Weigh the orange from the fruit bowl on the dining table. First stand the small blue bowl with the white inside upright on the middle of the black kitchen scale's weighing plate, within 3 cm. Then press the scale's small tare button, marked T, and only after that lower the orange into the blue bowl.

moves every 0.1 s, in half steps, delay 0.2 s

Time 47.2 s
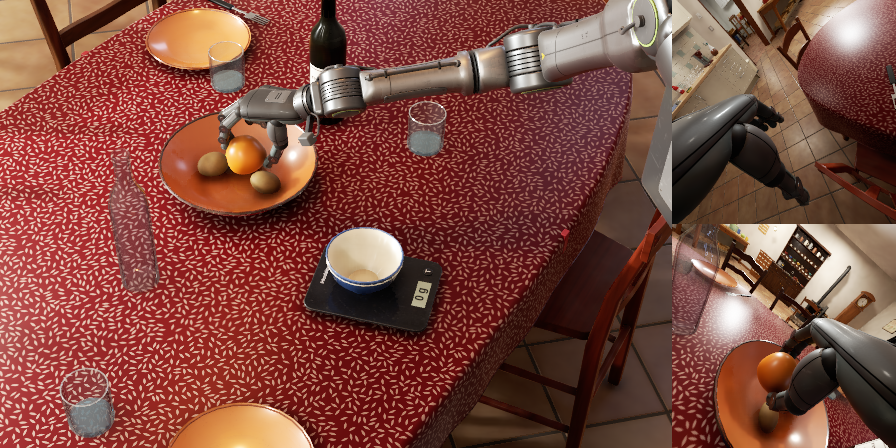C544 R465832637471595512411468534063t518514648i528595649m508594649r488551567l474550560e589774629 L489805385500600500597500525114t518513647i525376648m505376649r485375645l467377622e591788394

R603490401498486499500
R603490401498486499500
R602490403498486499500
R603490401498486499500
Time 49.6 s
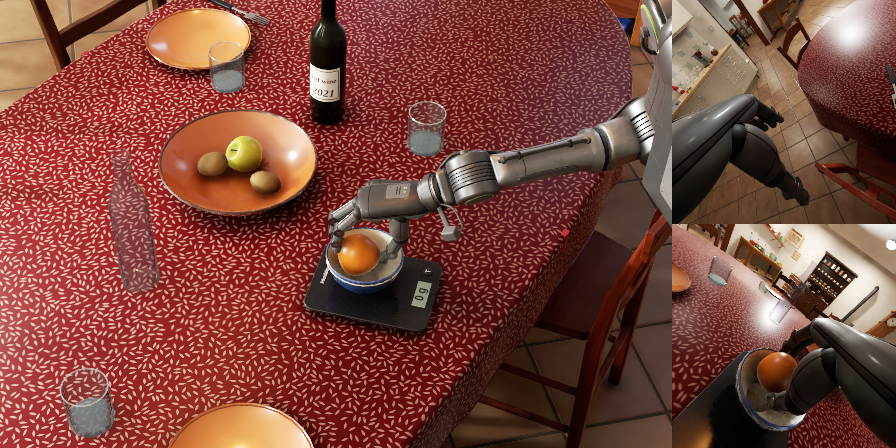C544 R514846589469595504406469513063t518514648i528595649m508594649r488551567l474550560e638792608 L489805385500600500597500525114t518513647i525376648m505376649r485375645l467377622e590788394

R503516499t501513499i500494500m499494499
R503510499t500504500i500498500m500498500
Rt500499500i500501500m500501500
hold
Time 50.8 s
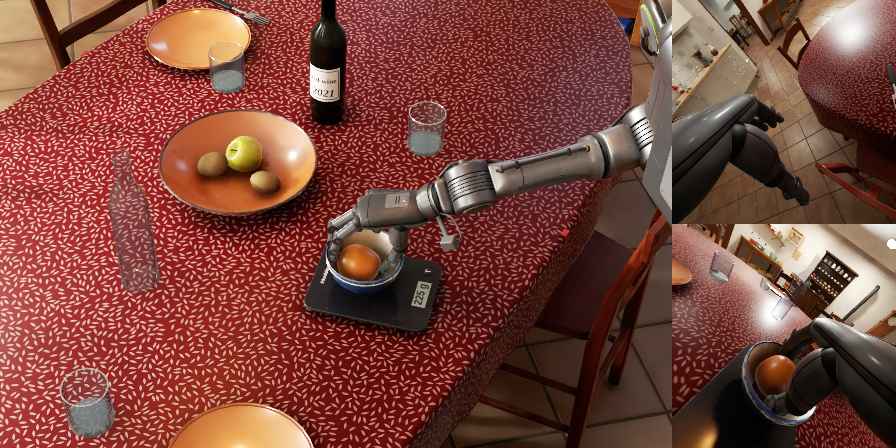C544 R514850589469595504406469513071t518509648i528599649m508598649r488551567l474550560e638794606 L489805385500600500597500525114t518513647i525376648m505376649r485375645l467377622e590787394

R505436498t500495500i500505500m500506500r500497503l501498504
R510418498501500498500r500497505l500498503
R520402496500500491500t500499500r500498508l501498507
R531392495499500484500i500502500m500503500r500499506l500499504
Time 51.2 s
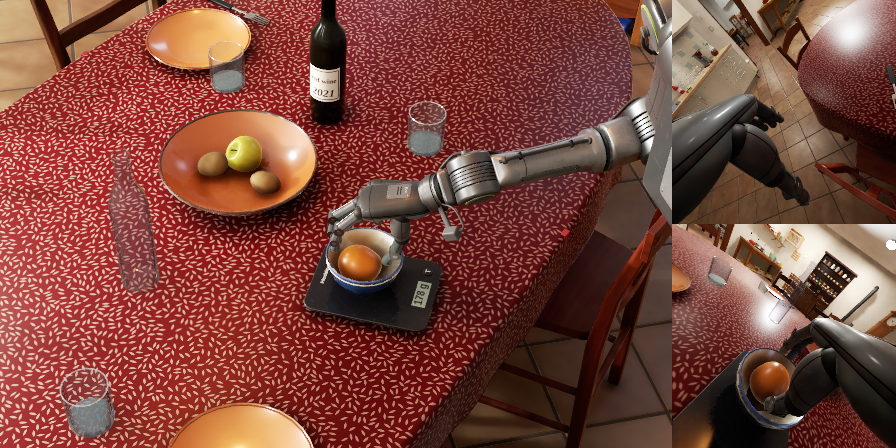C544 R515843589469595504406469514078t518506648i528602649m508602649r488549569l474549563e638792608 L489805385500600500597500525114t518513647i525376648m505376649r485375645l467377622e590788394

R538394494498498481500t500497500i500505500m500506500r500500505
R541402493499498479500t500493500i500508500m500509500l500500502
R534424494500500482500t500490500i500510500m500510500r500500503
R525444494500500487500t500489500i500511500m500510500l501500502
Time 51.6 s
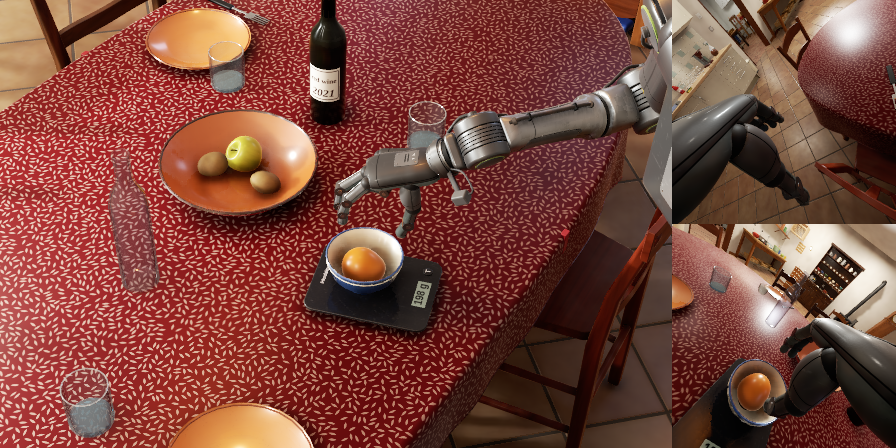C544 R520826588477597503404477514086t518504648i528607649m508607649r488548576l474547567e636785620 L489805385500600500597500525114t518513647i525376648m505376649r485375645l467377622e590787394

R515468496t500490499m500510500l501500502
Rt500492499i500505500m500509500
R504494500499500497500i500503500
Ri500504499l500499501
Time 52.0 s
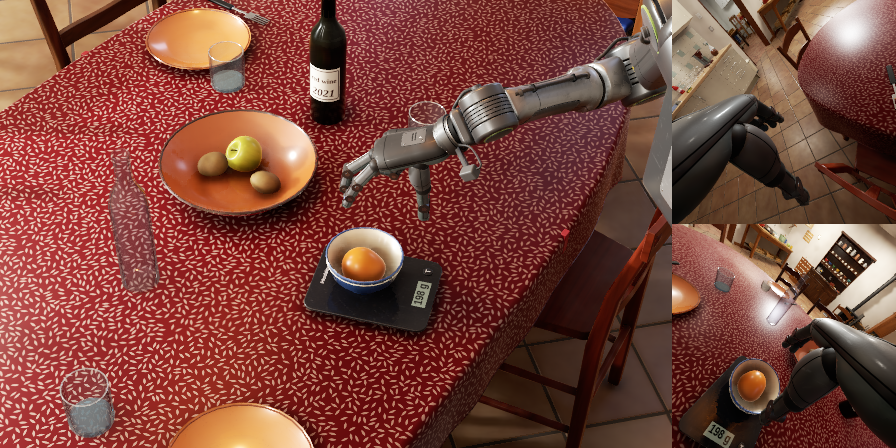C544 R524817588484599503402484514112t518490648i528620649m508621649r488548579l475547570e631778629 L489805385500600500597500525114t518513647i525376648m505376649r485375645l467377622e590787394

hold
hold
hold
hold
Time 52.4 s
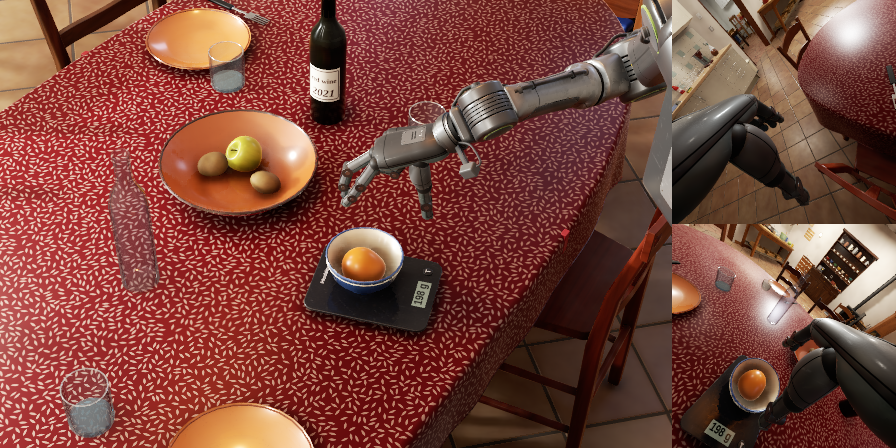C544 R524817588485599503402485514114t518487647i528621649m508625649r489548579l474546571e631777630 L489804385500600500597500525114t518513647i525376648m505376649r485375645l467377622e590787394

hold
hold
hold
hold
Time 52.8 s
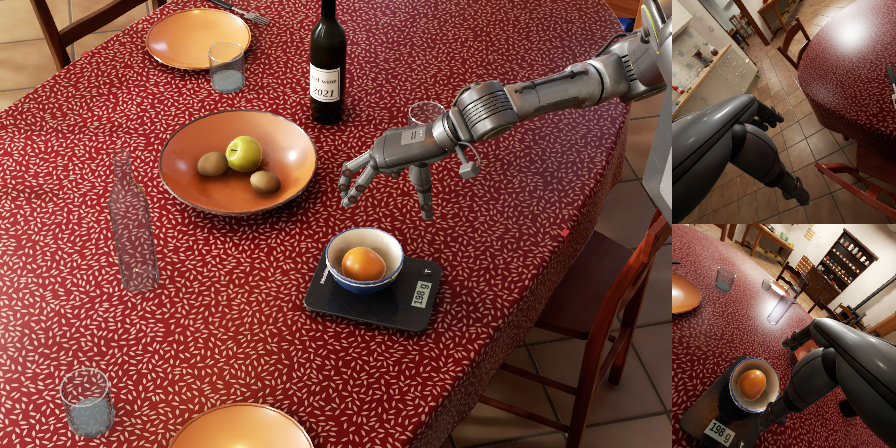C544 R524817588485599503402485514114t518487647i528621650m508625649r489548579l474546571e631777630 L489805385500600500597500525114t518513647i525376648m505376649r485375645l467377622e590787394

hold
hold
